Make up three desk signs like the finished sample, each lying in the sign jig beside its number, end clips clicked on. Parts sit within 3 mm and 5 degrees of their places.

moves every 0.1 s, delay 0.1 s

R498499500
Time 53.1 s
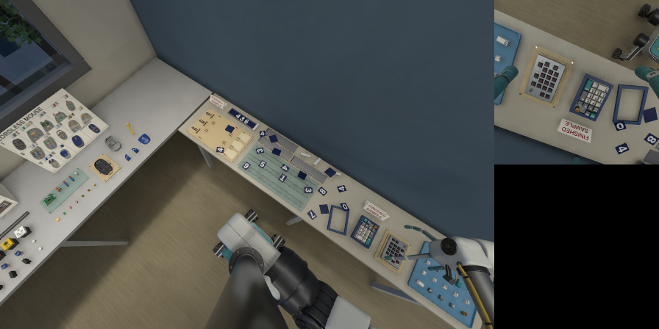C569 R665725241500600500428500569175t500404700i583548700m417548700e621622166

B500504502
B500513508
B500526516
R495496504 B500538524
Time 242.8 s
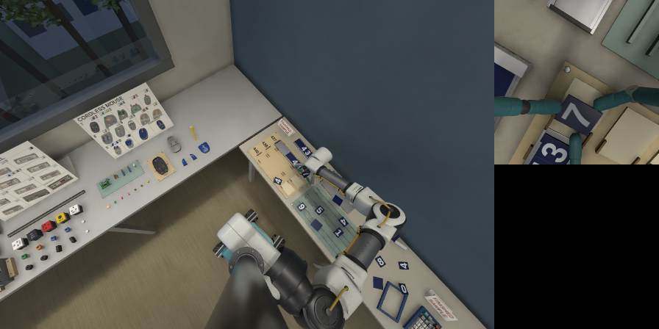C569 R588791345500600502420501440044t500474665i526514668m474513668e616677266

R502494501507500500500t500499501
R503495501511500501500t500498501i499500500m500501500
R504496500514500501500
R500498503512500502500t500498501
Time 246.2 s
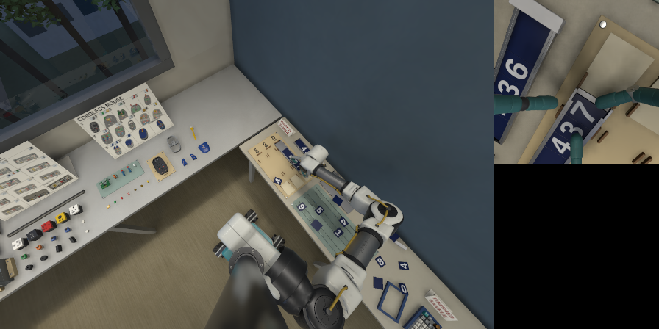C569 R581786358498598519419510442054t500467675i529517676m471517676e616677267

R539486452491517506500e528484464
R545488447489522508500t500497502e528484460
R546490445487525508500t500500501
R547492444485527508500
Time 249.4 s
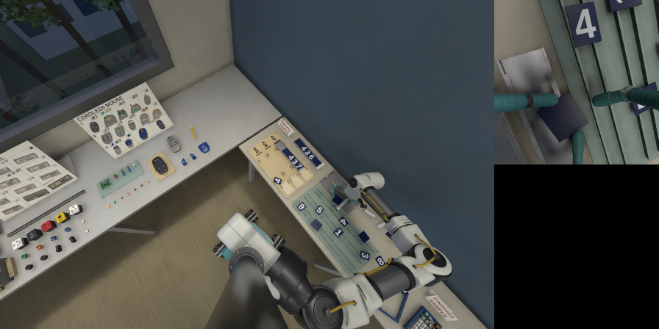C569 R625786301480596483403484520050t500468680i525514680m472517680e634671233

R499483501
hold
hold
hold
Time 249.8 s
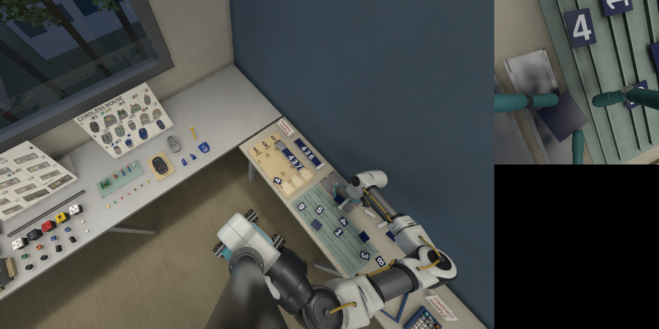C569 R625782301480597483403484520049t500467680i525514679m473517679e635669232

hold
R486496512499501500500e496499513
R473494525499503499500e493499525
R456494541498506498500e488499538
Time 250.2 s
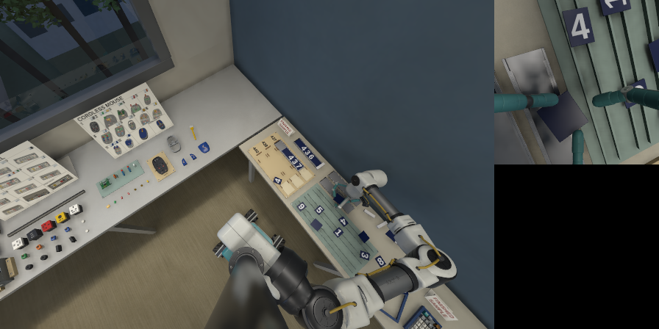C569 R623782303480596482403484520050t500467680i525514679m473517679e634669233

R445496551498509497500e483502547
R438498556498512496500
R436500559498513496500
R436504559498513496500e466512559
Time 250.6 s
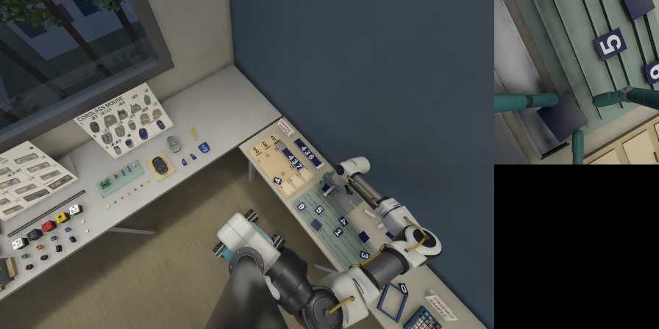C569 R607781318481597482406487530050t500467680i525514679m473517679e629669247

R438507557498512497500e462514557
R446508549499510497500e464513549
R457508538500507498500e469514538
R473506523e480509522
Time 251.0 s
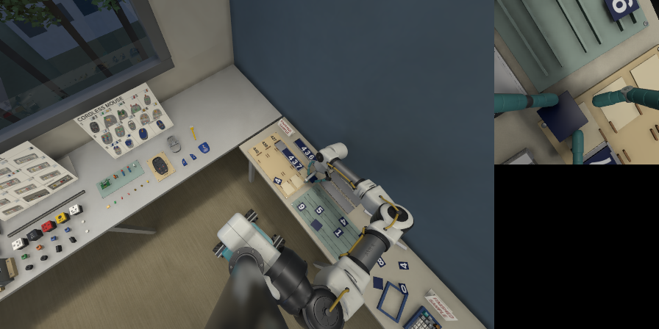C569 R587783337483597482410492543050t500467680i525514679m473517679e616674268

R486503511
hold
hold
hold
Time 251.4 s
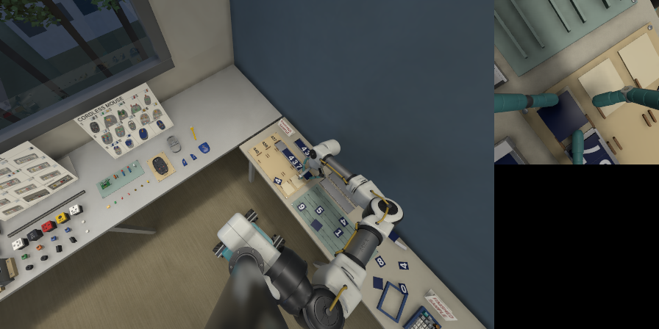C569 R584785340483597483411492544050t500467680i525514679m473517679e614675270

R500501500497500504500
R500503501495500508500
R500505501495501508500
R499505500
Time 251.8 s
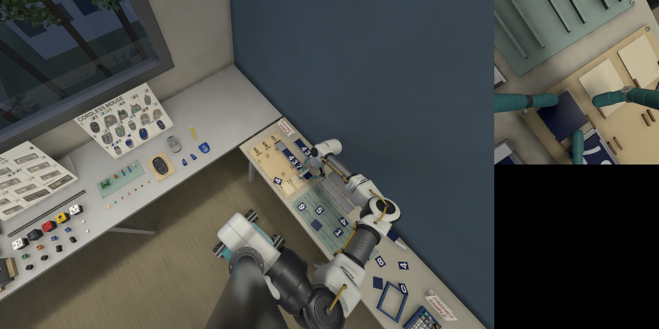C569 R584785340478595480411489545050t500467680i525514679m473517679e613677271

R499502500
R500500500500500499500
R499501500503500496500
R498503500505500493500
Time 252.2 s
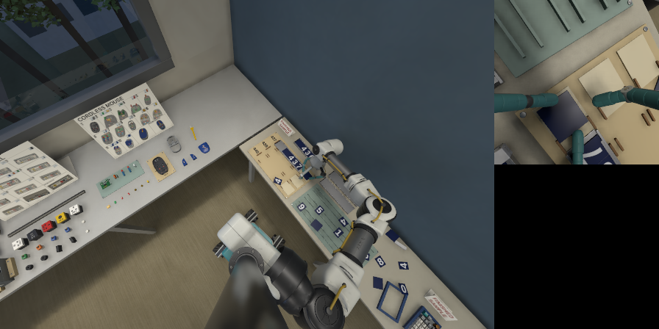C569 R584787340476595478412488545049t500467680i525514679m473517679e611679272

R498502499505500493500
Rt500501499m501497499
R498500500t500501500m500499500
R499497500t500499502i500500502m500500502
